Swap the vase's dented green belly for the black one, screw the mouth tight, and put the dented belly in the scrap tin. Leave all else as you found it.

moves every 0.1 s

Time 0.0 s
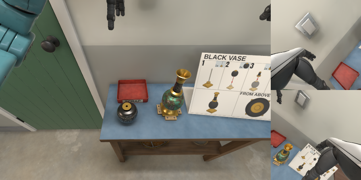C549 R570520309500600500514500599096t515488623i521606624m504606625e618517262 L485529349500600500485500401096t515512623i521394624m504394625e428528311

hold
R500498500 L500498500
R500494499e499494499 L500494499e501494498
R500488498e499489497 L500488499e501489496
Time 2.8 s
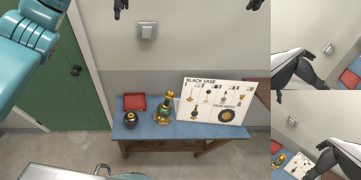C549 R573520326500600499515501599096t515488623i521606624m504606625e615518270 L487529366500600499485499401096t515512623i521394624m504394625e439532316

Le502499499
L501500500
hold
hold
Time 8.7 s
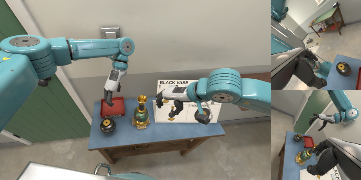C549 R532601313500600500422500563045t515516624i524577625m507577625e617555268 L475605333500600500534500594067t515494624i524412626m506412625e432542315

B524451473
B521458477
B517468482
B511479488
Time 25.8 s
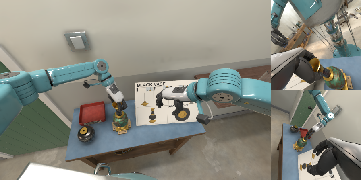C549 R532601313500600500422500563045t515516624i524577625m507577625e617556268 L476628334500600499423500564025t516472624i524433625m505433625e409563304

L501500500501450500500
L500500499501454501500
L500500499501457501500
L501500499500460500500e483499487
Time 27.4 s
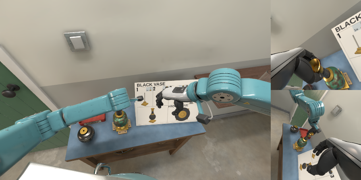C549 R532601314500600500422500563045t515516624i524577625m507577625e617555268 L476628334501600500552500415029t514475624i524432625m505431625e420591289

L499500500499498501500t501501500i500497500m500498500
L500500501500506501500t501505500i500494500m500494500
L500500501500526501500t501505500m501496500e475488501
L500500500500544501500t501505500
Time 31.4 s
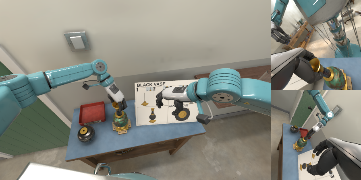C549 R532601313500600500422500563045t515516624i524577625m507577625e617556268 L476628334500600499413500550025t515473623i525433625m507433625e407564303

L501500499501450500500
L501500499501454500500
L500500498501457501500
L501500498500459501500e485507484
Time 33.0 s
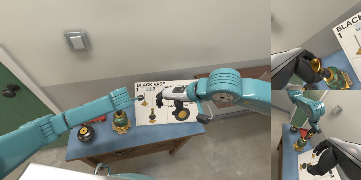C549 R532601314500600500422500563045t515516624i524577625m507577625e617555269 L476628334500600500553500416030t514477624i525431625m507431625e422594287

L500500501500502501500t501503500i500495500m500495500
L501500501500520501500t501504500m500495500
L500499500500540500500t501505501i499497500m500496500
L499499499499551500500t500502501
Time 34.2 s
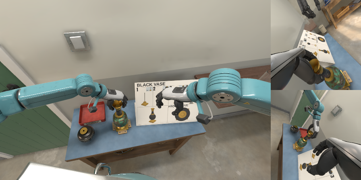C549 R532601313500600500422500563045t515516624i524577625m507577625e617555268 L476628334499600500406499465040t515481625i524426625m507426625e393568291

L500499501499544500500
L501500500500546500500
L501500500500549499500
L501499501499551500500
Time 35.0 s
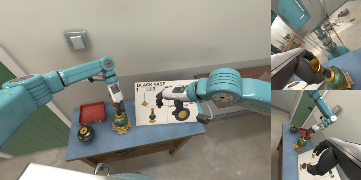C549 R532601314500600500422500563045t515516624i524577625m507577625e617555268 L476628334501600500455501589040t515481625i524426625m507426625e422566308

L500500501501553501500t500494500i500505500m500505500
L500501500501550501500t500494500m500505500e537491509
L499500500501539502500t500500499i500505500m500505500
L499500500500525502500t500501500i500505500m500505500
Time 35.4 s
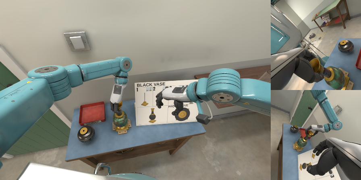C549 R532601314500600500422500563045t515516624i524577625m507577625e617556268 L476628334501600500523500597031t516477625i524431625m507431625e436562312

L500500500500512501500i500505500m500501500
L500500501501504500500t500499500i500501500m500501500
Lt501485496i499506498m499506497
L499500501501499500500t502473492i498512496m499513495
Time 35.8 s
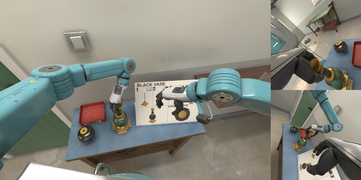C549 R532601314500600500422500563045t515516624i524577625m507577625e617556269 L476628334500600500534500594031t516478625i524432626m507432626e438562312

L500499501500493501500
L500498500500485500500i498513496m500513495
L500499500501469500500
L500499500501455500500t502476493i498514496m499514495
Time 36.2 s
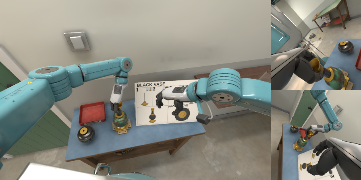C549 R532601314500600500422500563045t515516624i524577625m507577625e617555268 L476628334500600500518500598026t516474624i524433625m506433625e435563311

L500499500501449500500t502474491i498515495m499515494e459505492
L500499500501448499500t503471490i498517495m499516494
L500498500501447499500t503468488i497518494m500517493
L500498499501447500500e450503479
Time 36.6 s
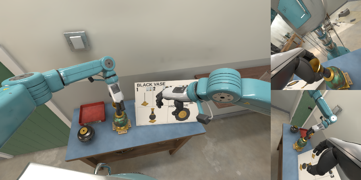C549 R532601313500600500422500563045t515516624i524577625m507577625e617555268 L476628334499600499437500578025t515473623i524433625m506433625e417566306

L500499499501447500500
L500499499501447499500
L500498499501450500500e462494479
L501499499501453501500
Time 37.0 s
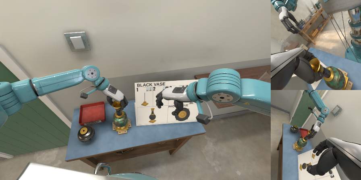C549 R532601314500600500422500563045t515516624i524577625m507577625e617556268 L476628334500600499401500512025t515473623i524433625m506433625e399566297

L501499499501456501500
L501498499501458500500e485503485
L501499499501459500500
L501499499501458501500
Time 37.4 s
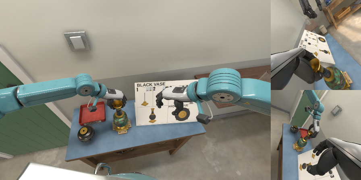C549 R532601314500600500422500563045t515516624i524577625m507577625e617555268 L476628334501600499413500450025t515473623i524433625m506433625e392567290

L501498499501455501500
L501498500500451501500
L501498500500449501500
L501498501500448501500
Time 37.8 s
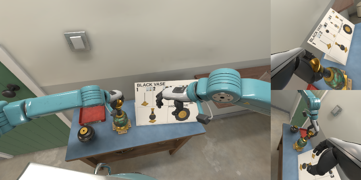C549 R532601314500600500422500563045t515516624i524577625m507577625e617555268 L476628334501600500466500406025t515473623i524433625m506433625e397577288

L501498501500447501500e544529508
L501498500500446501500
L501498501500448502500
L501498500500465502500
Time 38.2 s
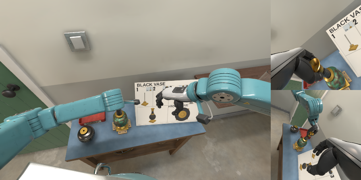C549 R532601314500600500422500563045t515516624i524577625m507577625e617555269 L476628334501600500542499409025t515473623i523433625m506433625e416589290

L501496500500486501500
L500495500500497501500
hold
hold
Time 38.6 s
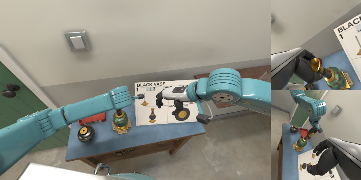C549 R532601314500600500422500563045t515516624i524577625m507577625e617555268 L476626334500600500554500416025t515473623i523433625m506433625e421591291

hold
hold
L501489500e497488510
L499482498500501500500e489469525
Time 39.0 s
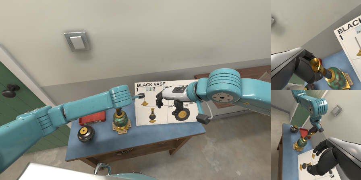C549 R532601314500600500422500563045t515516624i524577625m507577625e617556268 L476625334500600500553500415025t515473623i523433625m506433625e421589292

L488489489500503500500e477472516
R498501501 L476504478499505500500e467488495
R487504504 L470521471499507500500
R474509508 L468534470500507500500
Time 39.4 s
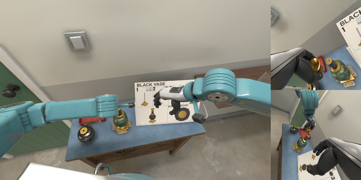C549 R528603315500600500422500563045t515516624i524577625m507577625e615556270 L466628325500600500546500411025t515473623i523433625m506433625e408582292

R463514514 L468540470500507500500
R455517518 L470542472499507500500
R451519518 L477544477499506500500e476499477
R450519518 L484546484500504500500e488503483
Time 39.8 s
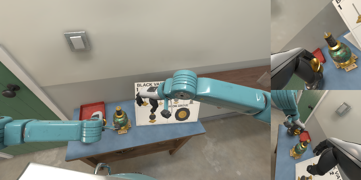C549 R509610322500600499422501563045t515516624i524577625m507577625e599562282 L455647314500600500538500407025t515473623i523433625m506433625e395583280

R450519519 L492547492e499509488
R450519519 L497548497e508514492
R450519519 L500548500e512516494
R453518518 L501546500t505469488i498519493e514516494
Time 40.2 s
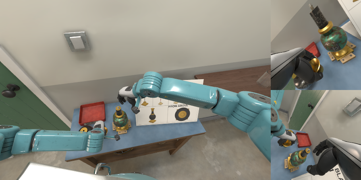C549 R487618330501600499422501563045t515516624i524577625m507577625e578567290 L454668312499600500537500407025t515473623i524433625m506433625e397588276

R461515514 L500541500e514514495
R472511510 L500535499e513512496
R484506507 L500525500
R492503504 L500515500
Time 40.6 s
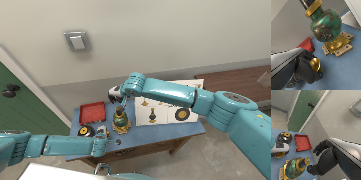C549 R477622334500600500422500563045t515516624i524577625m507577625e563569291 L454682312499600500537500407025t515473623i525434625m507433625e403594274

L501507500500501499500
L500503500
L500501500500500500500
hold
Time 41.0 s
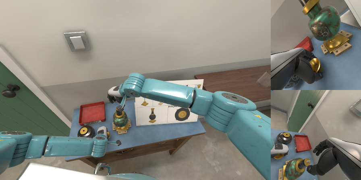C549 R476623334500600500422500563045t515516624i524577625m507577625e563569291 L454683312500600500536500407025t515473623i525434625m507433625e404594274

hold
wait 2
R500509500500499500500 Lt502484496i498510498m499509497
R500518500 Lt500501500i500501500m500501500
R499525500 Li500499500m500499500
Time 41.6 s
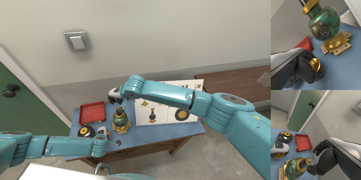C549 R476626334500600500422500562045t515516624i524577625m507577625e562571291 L454683312500600500536500407027t515474624i525433626m506433625e404594274

R499527500 Lt500501500i500499500m501498500
R500524500 Lt500501500i500498500m500498500
R501518500 Lt500502500i500497500m500498500
R500509500 Lt500508500i499491499m500491499
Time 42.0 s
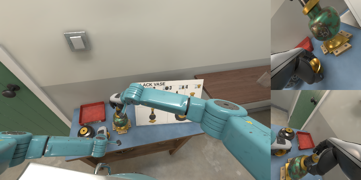C549 R476636334500600500422500562045t515516624i524577625m507577625e560575289 L454683312500600500536500407031t515477624i525431626m507430626e404594274

Lt500515500i499487500m500487500
R500500500 Lt500518500i499484500m500484500
Rt500503500i500497500m500498500 Lt500512500
Rt500505500i500495500m500496500 Lt500505500
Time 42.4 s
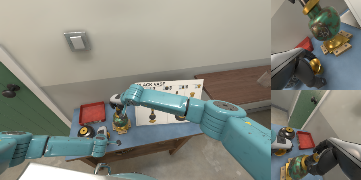C549 R476637334500600500422500562045t515517624i524576625m507577625e560575288 L454683312500600500536500407065t515494624i524414625m507414625e404594274

Ri500495500m500496500
Rt500504500i500495500m500496500
Rt500504500i500495500m500496500
Ri500495500m500496500
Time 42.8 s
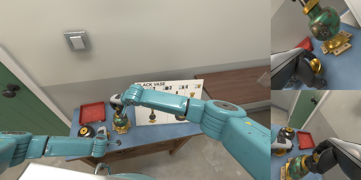C549 R476637334500600500422500562035t515521624i524571625m506572625e560575288 L454683312500600500536500407067t515495624i524413625m507413625e404594274

Rt500504500i500495500m500496500
Rt500504500i500495500m500496500
Rt500504500i500495500m500496500
Rt500499500i500500499m500496500
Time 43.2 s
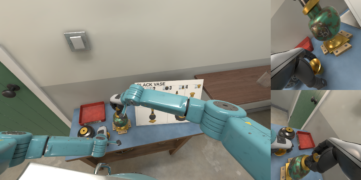C549 R476637334500600500422500562026t515525624i524566626m506566625e560575288 L454683312500600500536500407067t515495624i524413625m507413625e404594274

Ri500501500m500496501
Rm500496501
Rt500507499i500497499m500498499
Rt501519495i499491497m499494496
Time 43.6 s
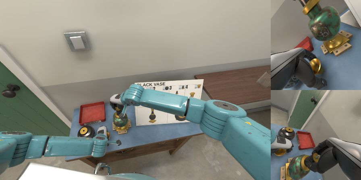C549 R476637334500600500422500562025t515525624i524565625m506564626e560575288 L454683312500600500536500407067t515495624i524413625m507413625e404594274

Rm499494496
Rt501518495i499492498m500493497
Rt502520494i498489497m500491496
Rt502523492i498488496m500489495
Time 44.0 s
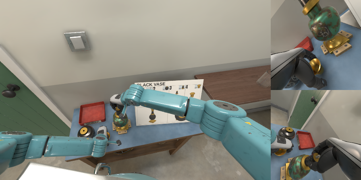C549 R476637334500600500422500562022t515527624i524565625m506563625e560575288 L454683312500600500536500407067t515495624i524413625m507413625e404594274

hold
R500498500t502524492i498487496 L500499500
R500488500 L499489500
R500475500 L499477501
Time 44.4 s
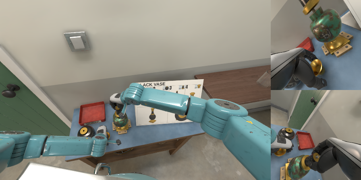C549 R476634334500600500422500562022t515527624i524565625m506563625e560574289 L453680312500600500536500407067t515495624i524413625m507413625e403594274

R500462500 L500464502500501500500
R501452500t503525491i497486496m499488495 L502455505500503500500t500495500i500503500m500503500e483481509
R504448499t503529489i497485495m499486494 L504450514500509500500t500494501i500502500m500502500e483476514
R511451496499500500500t504532487i497483494m499485493 L506449524500515500500t501484500i499507500m500507499e484472516
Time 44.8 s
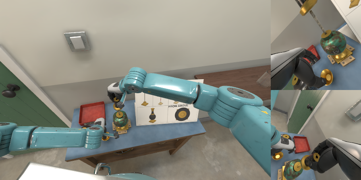C549 R478614333500600500422500562021t515528624i524565625m505563625e564565293 L455660317500600500527500404060t515490624i524415625m507415625e396586277

R529465491t504533487i497482494m500484493 L510450530500520500500t500498500i500503500m500503500e486470517
R545478485 L513451531500523501500t500491499i499505500m500505499e489470518
R554488482 L519451528500524501500t499505500i501500500m500500501e493472518
R556493481 L525450523500524500500i500499500e498474519
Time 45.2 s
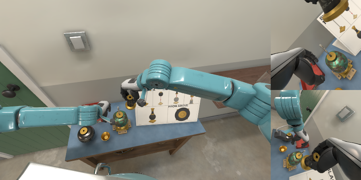C549 R497605327500600500422500562021t516528624i524565625m506563625e582561291 L461639329499600500494500400051t515485624i524419625m507419625e391573285

R557495480 L530451516500523499500i500499500
R557495480 L532457510500522500500
R556495481 L530478506500519500500
R553495482 L524503505500515500500
